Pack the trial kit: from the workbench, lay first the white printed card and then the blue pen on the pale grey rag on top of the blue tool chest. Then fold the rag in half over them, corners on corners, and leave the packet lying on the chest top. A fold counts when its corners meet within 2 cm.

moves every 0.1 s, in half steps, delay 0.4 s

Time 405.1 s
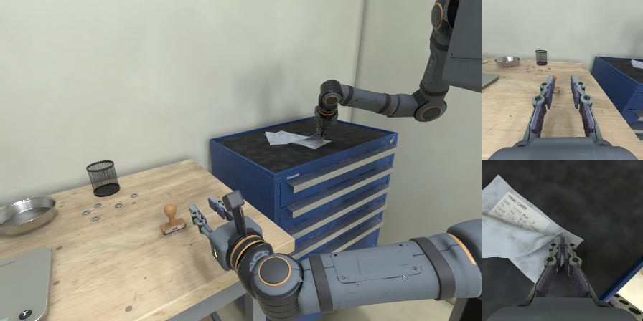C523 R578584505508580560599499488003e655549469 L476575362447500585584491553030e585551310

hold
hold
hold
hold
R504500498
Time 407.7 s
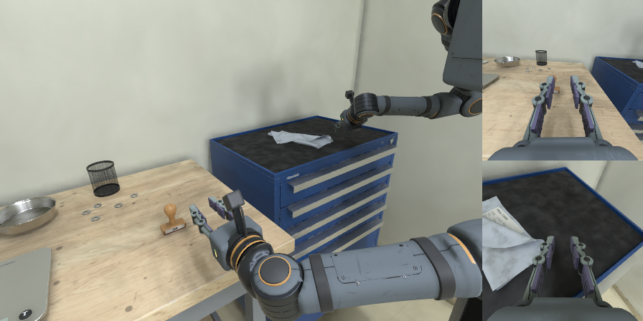C523 R598577503506555583600493498030e676545456 L477575362447500585584491553030e584551310

R367488516457452483500
R361486513453448480503
R359484513451446480500
R359482513451446480500
R361482513453446482500
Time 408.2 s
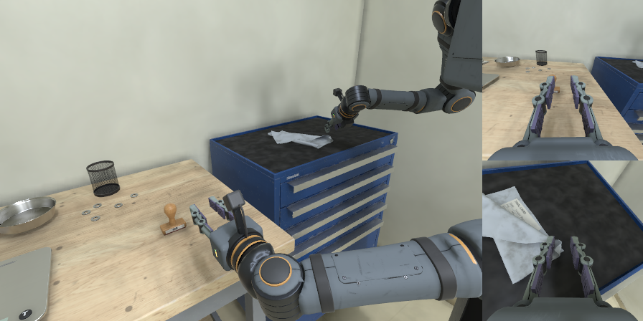C523 R582576505494568573597487520030e664542475 L477575362447500585584491553030e584551310

R364484511452448484500
R376498508456452487500
R394514506464458489500
R432534502476472493500
R468544499
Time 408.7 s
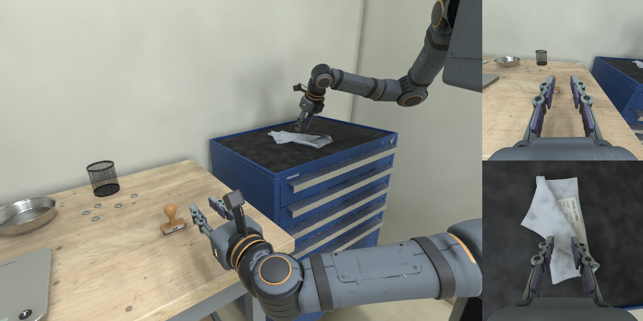C523 R552574509485590540580487559033e637541484 L477575362447500585584491553030e585551310

R494534498
R504518498
hold
hold
hold
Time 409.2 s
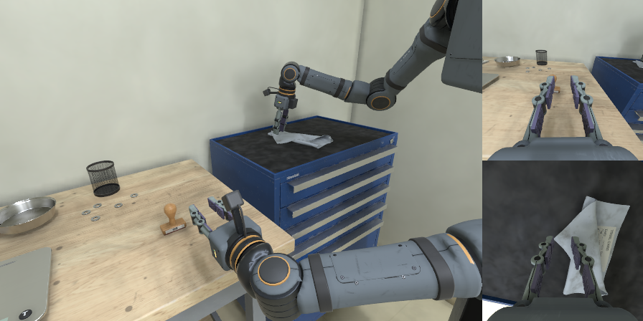C523 R534579511485598516563497577033e620542479 L476575362447500585584491553030e585551310

R502500498
hold
R504500498
R502504500
R502508500
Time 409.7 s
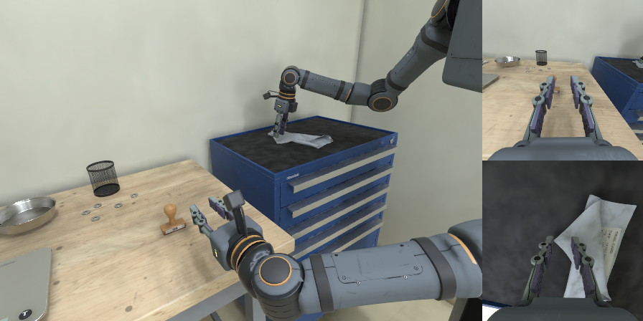C523 R535580511484597516563497577033e620543479 L476575362447500585584491553030e585551310

R500512500
R502512498
R502512498
R502512498
R502512498
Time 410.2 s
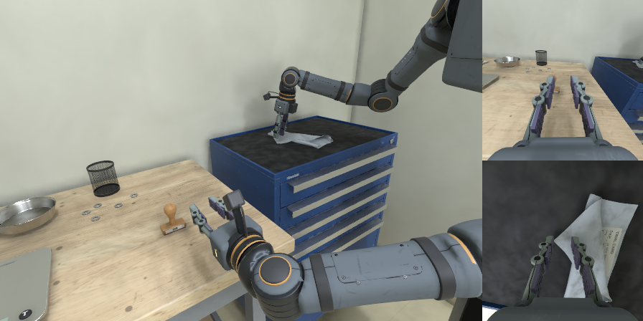C523 R535582511484597516564497577033e620543479 L477575362447500585584491553030e585551310

R502512498
R502512498
R502512500
R502512500
R502512500
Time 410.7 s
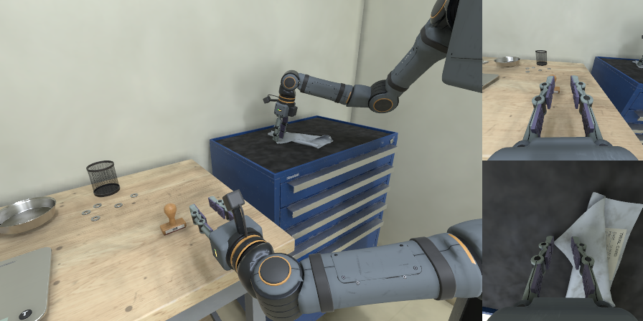C523 R535585511485597516563497577033e620543478 L477575362447500585584491553030e585551310

R502498500
hold
hold
R502498500
hold
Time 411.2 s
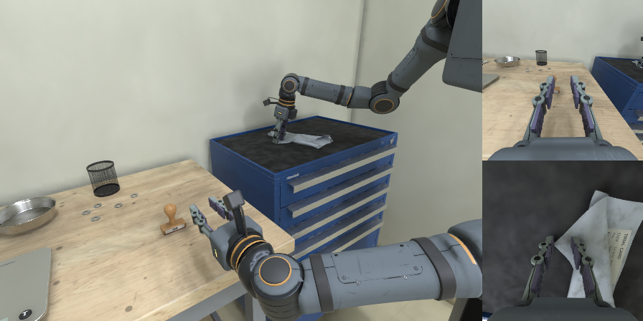C523 R534587511484597516563497577033e620544477 L477575362447500585584491553030e585551310

hold
hold
R504500502500500500492
R508502506
R512502510500500500490
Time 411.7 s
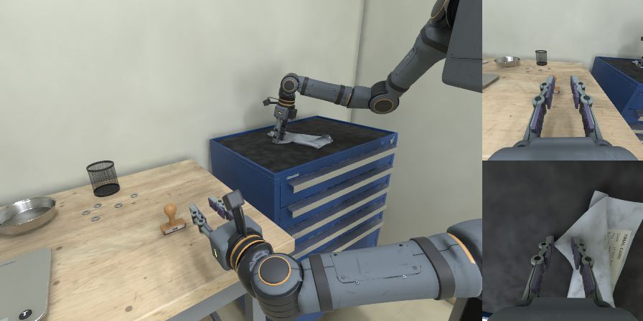C523 R535587511484597516563497577033e620544477 L476575362447500585584491553030e585551310

R512502510
R510504508500500500490
R508504508
R508504506500500500491
R508504506
